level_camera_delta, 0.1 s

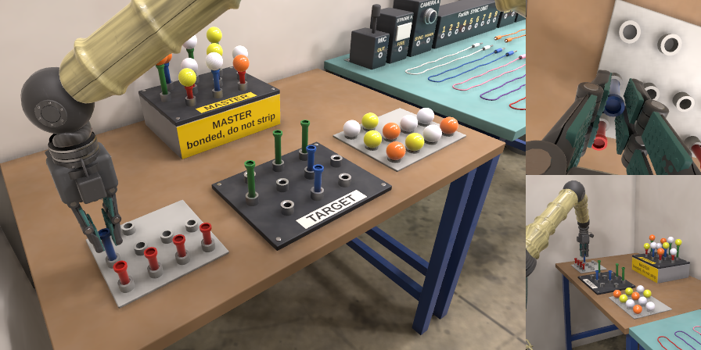R -279 442 500, 0 100 0, 83 1 56, 17. Camera 514, -2 56 83, 100 4 0

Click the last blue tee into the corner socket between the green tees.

R501485500500500500483
